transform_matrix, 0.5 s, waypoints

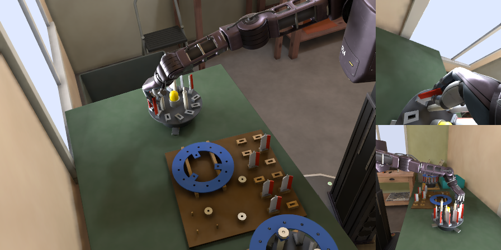R 704 -110 1002, -5 -4 -100, 88 -47 -3, 1, tips 12 32 104, 20 44 106, 5 46 105, -8 35 50, -18 34 46. Base. Camera 558 813 1853, 3 -68 -73, -100 5 -9
matrix: 0.469 0.881 -0.053 0.704 0.881 -0.472 -0.043 -0.110 -0.063 -0.027 -0.998 1.002; gripper: 0.001; thumb: 0.012 0.032 0.104; index: 0.020 0.044 0.106; middle: 0.005 0.046 0.105; ring: -0.008 0.035 0.050; little: -0.018 0.034 0.046
base: 0.000 0.000 0.000

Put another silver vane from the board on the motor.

matrix: 0.468 0.882 -0.055 0.706 0.881 -0.470 -0.043 -0.109 -0.064 -0.028 -0.998 1.014; gripper: 0.016; thumb: 0.013 0.025 0.104; index: 0.020 0.054 0.105; middle: 0.005 0.054 0.105; ring: -0.008 0.034 0.052; little: -0.018 0.034 0.047
base: 0.000 0.000 -0.001
